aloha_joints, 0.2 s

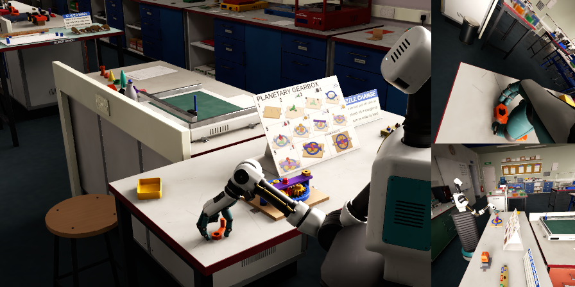R joints 25 1 94 20 -88 -29, 547 -176 14, 0 0 -100, 83 55 0, 42, tips 15 18 124, 24 75 125, 6 75 125, -10 40 66, -22 39 60. Torso joints 419. Base. Camera -68 1057 885, 41 -83 -38, -90 -43 -3
[0.443, 0.014, 1.647, 0.353, -1.527, -0.505, 0.44, 0.015, 0.018, 0.124, 0.024, 0.075, 0.125, 0.006, 0.075, 0.125, -0.010, 0.040, 0.066, -0.022, 0.039, 0.060, 0.419, 0.000, 0.000, 0.000]

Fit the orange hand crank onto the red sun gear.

[0.441, 0.015, 1.646, 0.354, -1.525, -0.505, 0.26, 0.015, 0.030, 0.124, 0.024, 0.064, 0.125, 0.006, 0.064, 0.125, -0.010, 0.041, 0.065, -0.021, 0.039, 0.060, 0.419, 0.000, 0.000, 0.000]
